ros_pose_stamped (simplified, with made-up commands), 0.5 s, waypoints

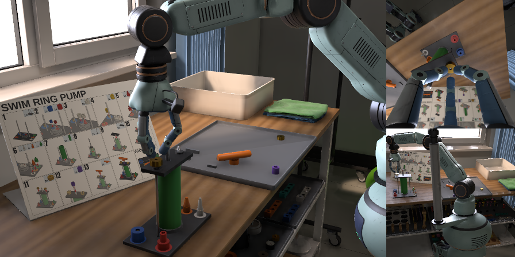R 469 347 222, -1 -3 -100, 91 41 -2, 15, tips 0 -15 146, 13 7 147, -15 9 146. Base. Camera 119 1156 565, 30 -90 -32, -95 -31 0
pose: {position: {x: 0.4690, y: 0.3469, z: 0.2225}, orientation: {x: 0.544, y: 0.839, z: -0.013, w: 0.005}}
gripper: {position: 0.0154}
thumb: {thumb_x: 0.0000, thumb_y: -0.0148, thumb_z: 0.1465}
index: {index_x: 0.0135, index_y: 0.0074, index_z: 0.1467}
middle: {middle_x: -0.0146, middle_y: 0.0086, middle_z: 0.1463}
base: {forward: 0.0000, left: 0.0000, turn_left: 0.000}

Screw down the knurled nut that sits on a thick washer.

pose: {position: {x: 0.4690, y: 0.3470, z: 0.2227}, orientation: {x: 0.064, y: 0.998, z: -0.015, w: -0.001}}
gripper: {position: 0.0085}
thumb: {thumb_x: 0.0000, thumb_y: -0.0118, thumb_z: 0.1465}
index: {index_x: 0.0104, index_y: 0.0065, index_z: 0.1467}
middle: {middle_x: -0.0107, middle_y: 0.0059, middle_z: 0.1462}
base: {forward: 0.0000, left: -0.0001, turn_left: 0.000}
